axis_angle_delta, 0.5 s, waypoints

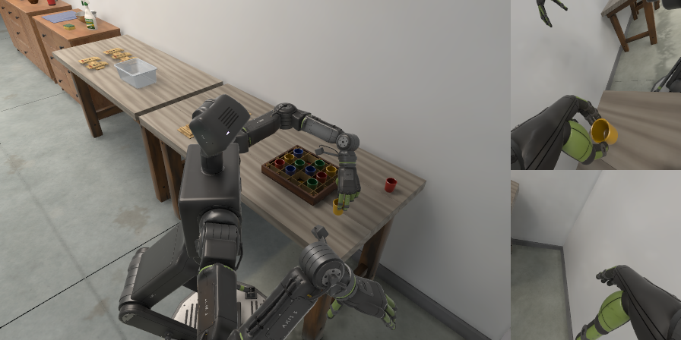R 350 -432 291, 0 0 -100, 100 0 0, 96, tips 15 -12 123, 21 106 124, 4 106 125, -13 107 122, -28 104 102. L 465 102 114, 1 0 -100, 8 100 0, 37, tips 15 -19 124, 23 -72 125, 6 -70 125, -10 -42 60, -21 -41 54. Base. Camera 111 -837 1012, 3 79 -62, 100 -5 0

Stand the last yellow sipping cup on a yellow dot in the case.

right position: 0.0 0.0 0.0
left position: 0.1 0.0 1.5; rotation: 0.37 0.86 -0.35 0.1; gripper: 2.1; thumb: 0.1 -0.7 -0.1; index: 0.0 0.5 -0.1; middle: 0.0 0.3 -0.1; ring: -0.1 0.0 -0.2; little: 0.0 0.0 -0.1
base: 0.0 0.0 0.0
